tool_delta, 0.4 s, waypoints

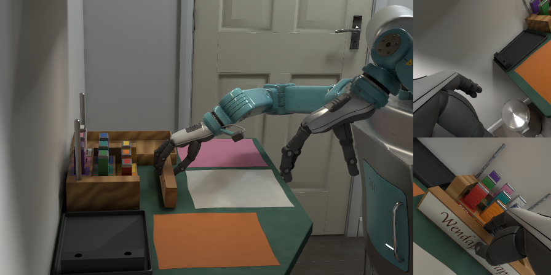R -52 577 1417, -22 98 -3, -97 -22 -14, 21, tips 18 54 119, 21 90 126, 4 90 126. L 202 373 945, 0 100 0, 98 0 19, 96, tips 15 12 123, 21 -106 124, 4 -106 125. Base. Camera 1416, 1 32 95, 100 -4 0

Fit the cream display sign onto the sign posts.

R500508466500500500485t501512493i500494500m501495500 L500500500 B500500500
